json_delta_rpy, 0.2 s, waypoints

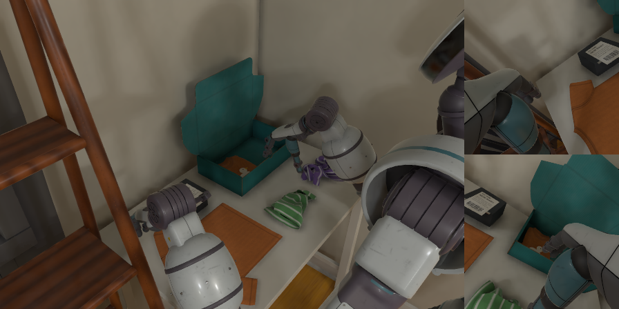R 590 -115 184, 0 0 -100, 100 0 0, 119, tips 21 -14 152, 30 130 154, 6 130 155. L 599 417 197, 0 0 -100, -100 0 0, 119, tips 21 14 152, 30 -130 154, 6 -130 154. Base. Camera -46 791 999, 57 -58 -58, -72 -69 -1

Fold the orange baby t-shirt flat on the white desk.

{"right": {"position": {"x": 0.3, "y": -0.6, "z": -0.4}, "thumb": {"thumb_x": -0.1, "thumb_y": 0.1, "thumb_z": 0.0}}, "left": {"position": {"x": 0.5, "y": -0.8, "z": 0.2}, "rotation": {"roll": 0.1, "pitch": 0.0, "yaw": 0.0}}, "base": {"forward": -10.8, "left": 6.7, "turn_left": 0.7}}
